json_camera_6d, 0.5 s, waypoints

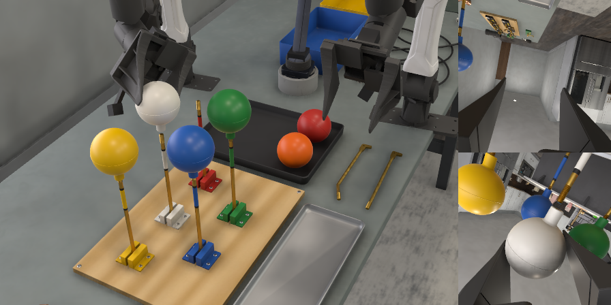R -125 -79 1068, 46 61 -65, 69 22 69, 74. L 191 -53 1009, -44 81 -38, 87 28 -41, 75. Camera 842, -4 -80 -60
{"right": {"position": [-0.125, -0.079, 1.068], "rotation": [-0.565, 0.762, 0.318, 0.686, 0.219, 0.693], "gripper": 0.074}, "left": {"position": [0.191, -0.053, 1.009], "rotation": [0.230, 0.513, 0.827, 0.867, 0.279, -0.414], "gripper": 0.075}}

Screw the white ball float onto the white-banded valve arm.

{"right": {"position": [-0.125, -0.075, 1.068], "rotation": [-0.563, 0.762, 0.321, 0.688, 0.217, 0.693], "gripper": 0.069}, "left": {"position": [0.191, -0.053, 1.009], "rotation": [0.230, 0.512, 0.828, 0.866, 0.280, -0.414], "gripper": 0.075}}
